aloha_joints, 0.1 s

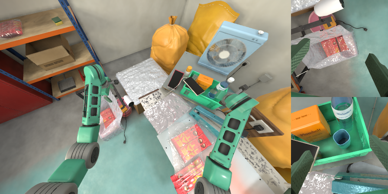R joints 13 3 33 77 149 85 -16, 632 -407 207, 62 -25 -74, -37 -93 0, 104. L joints 10 21 10 79 129 139 -141, 541 325 125, 4 -3 -100, -98 -21 -3, 104. Torso joints 299. Base. Camera 261 12 761, 43 8 -90, 19 -98 0
[0.179, 0.366, 0.180, 1.379, 2.255, 2.420, -2.455, 1.00, 0.228, 0.056, 0.578, 1.346, 2.603, 1.492, -0.287, 1.00, 0.299, 0.000, 0.000, 0.000]

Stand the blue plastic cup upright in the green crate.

[0.179, 0.367, 0.180, 1.379, 2.256, 2.417, -2.453, 1.00, 0.219, -0.006, 0.613, 1.421, 2.578, 1.531, -0.301, 1.00, 0.299, 0.000, 0.000, 0.000]
